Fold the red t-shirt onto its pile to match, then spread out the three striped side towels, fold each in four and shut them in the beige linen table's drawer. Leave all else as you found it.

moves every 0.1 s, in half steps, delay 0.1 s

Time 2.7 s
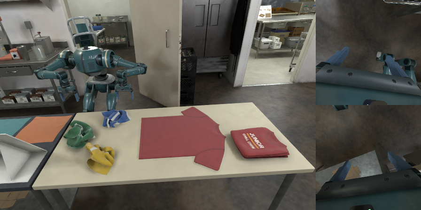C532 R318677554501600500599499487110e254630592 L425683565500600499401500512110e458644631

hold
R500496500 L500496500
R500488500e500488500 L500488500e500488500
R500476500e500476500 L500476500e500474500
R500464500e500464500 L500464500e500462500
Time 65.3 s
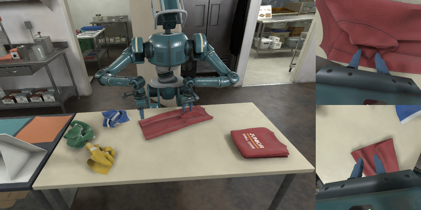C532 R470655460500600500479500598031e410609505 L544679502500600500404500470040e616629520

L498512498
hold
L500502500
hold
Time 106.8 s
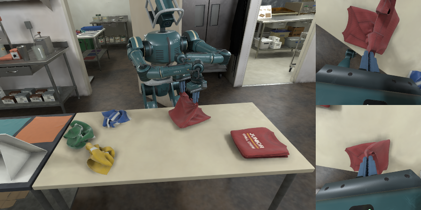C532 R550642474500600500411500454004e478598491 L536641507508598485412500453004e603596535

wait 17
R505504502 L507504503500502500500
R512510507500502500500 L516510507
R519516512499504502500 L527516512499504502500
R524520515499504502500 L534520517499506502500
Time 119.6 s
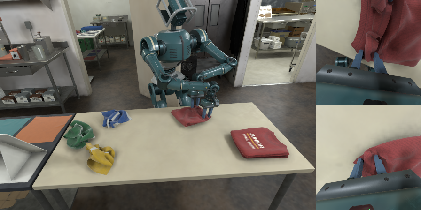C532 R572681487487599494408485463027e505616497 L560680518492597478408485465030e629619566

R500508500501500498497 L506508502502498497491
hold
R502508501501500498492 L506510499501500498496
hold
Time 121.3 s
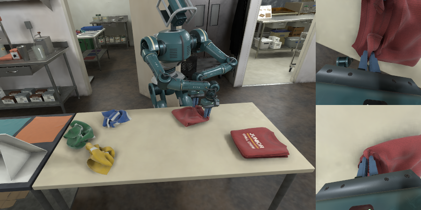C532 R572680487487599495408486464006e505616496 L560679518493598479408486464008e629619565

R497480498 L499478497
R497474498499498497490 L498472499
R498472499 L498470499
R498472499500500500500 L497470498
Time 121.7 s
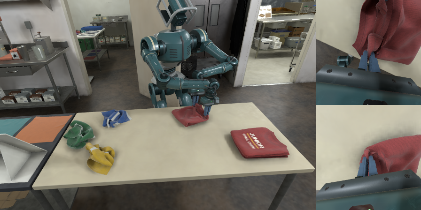C532 R572675487488599495408487463005e503614495 L560674518494598479408486464007e629617564

R498474499 L497474498
R497480501 L498478499
R497486501 L500484500
R500492500 L498492499
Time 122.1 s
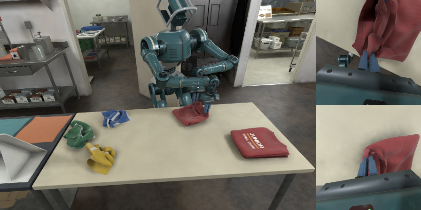C532 R571670487487599495408486463005e503612494 L559669518494598480408486464007e629615563

hold
R500500500 L500500500
hold
L500498500
R497492498 L498490496501498498500
R493480496501500498500 L494480494
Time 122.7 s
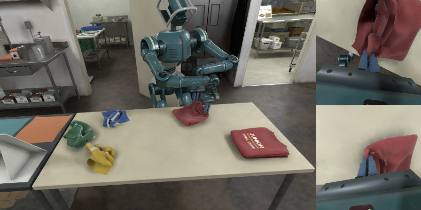C532 R571670487487599495408486463005e503612494 L559668518494598480408486464007e629614562

R491466492502500497500 L488468493500500496500
R490456489502500497500 L486458491500500496500
R489452488503500495500 L487454487502500494500e483468470
R488454490503500495500 L489454488502500494500
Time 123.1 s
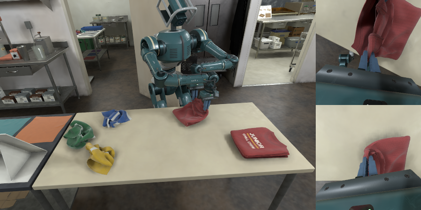C532 R569662485490599496408489463005e499609491 L557661516497598480408489463007e626610557

R488454490503500495500 L488452490502500494500
R489452488502502494500 L490452489503500492500
R489452488502502494500 L493452489503500492500
R489452488504502493500 L493454489503502492500
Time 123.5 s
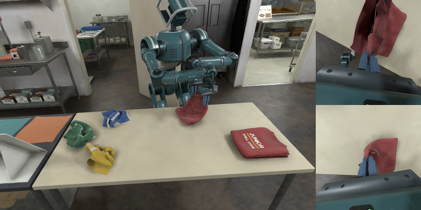C532 R566650482495600498407495464005e495605489 L554649513502598482407495463007e622604552

R490454486505500492500 L493454489503502492500
R490454486504502490500 L493454489504502490500
R490454486504504490500 L494452487504502490500e476450478
R490452486504504490500 L496454488505502489500e478434479
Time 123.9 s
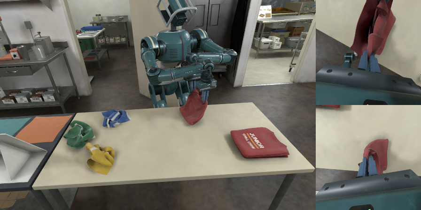C532 R564642480501600501406501465005e490601487 L553640511507598484407501464007e617596547

R491452487505504489500 L498454489505504489500e480426483
R490454489505504489500e486494496 L498452489505504489500e476428485
R494452491504508486500e475484494 L498452492504506486500e474428488
R498454496503510483500 L502452497503508483500e477428495
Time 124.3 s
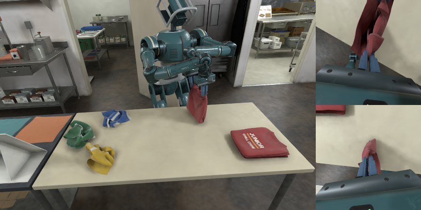C532 R562630477511599504406511469005e486598486 L552629508517598487406512468007e612580544

R504458498502512482500 L512458500502512482500e485432502
R510466499502514482500 L522466499501514484500e495438508
R513472501502516482500 L532472501502514485500e504454512
R515476502501516484500 L536474504502514485500e509458515
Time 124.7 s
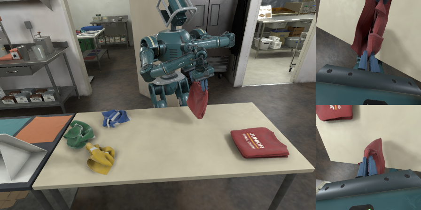C532 R564623477522597504405523478005e482597486 L555622508526596486406522476007e610567545

R518478502502518485500 L537478505501516487500e512454519
R516478501502518485500 L538478503501518487500
R515482502502518485500 L540482504501518487500
R515484502501520487500 L540484504501518487500
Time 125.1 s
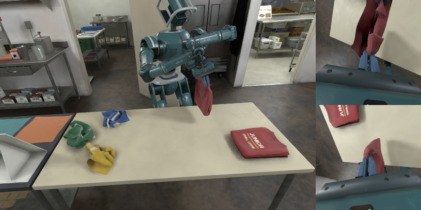C532 R567618477535594501407535492005e481598486 L565617509535592483406533489007e614560549

R516486501502520489500 L540484504501520487500
R513486501502520489500 L538486503503520488500e519472522
R509488501504522490500 L535488501504520490500e516462527
R504490500503524492500 L532490501503520492500e519472526
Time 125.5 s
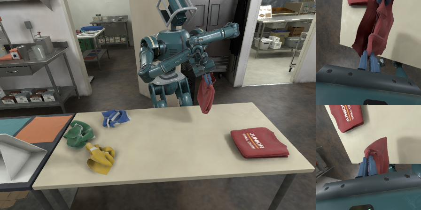C532 R570615477541591497409541505005e480598486 L572614510539590480409540501007e618555554

R503492502502522497500 L528492501503522492500
R501492503501522498500 L526494500502522494500
R501494503501522498500 L525494497500522493500
R499496502499524497500 L525494497500524493500
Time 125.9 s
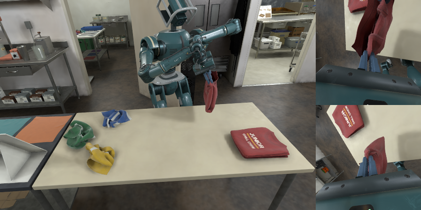C532 R570613478542590491412543521005e480598486 L578612510540588474412545516007e623553558

R499496502499524497500 L524494496500522493500
R498494503500522496500 L523494493499522494500
R500494504499522494500 L521494492499522494500
R499496502498522496500 L521496492500522493500
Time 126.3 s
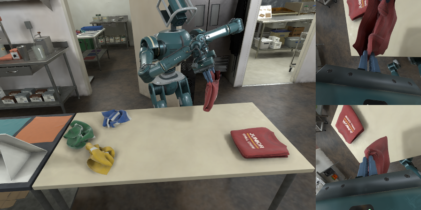C532 R570612478543589482419546537004e480598486 L584611509539586466419549532007e628553562

R498496503498522496500 L520496491500522493500
R498496503498522496500 L519496488499522494500
R498496503496524495500 L519496488497522493500
R498496503496522495500 L516498489497522493500
